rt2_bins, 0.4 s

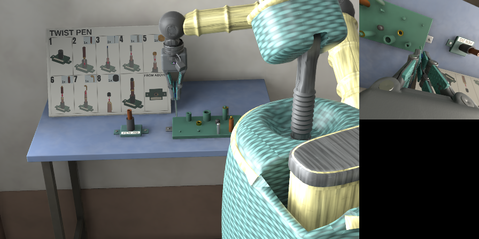R 754 -2 116, -1 0 -100, 39 92 0, 5. Camera -834 635 1049, 79 -32 -52, -40 -92 -3

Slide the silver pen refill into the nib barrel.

0 136 186 159 128 128 128 255
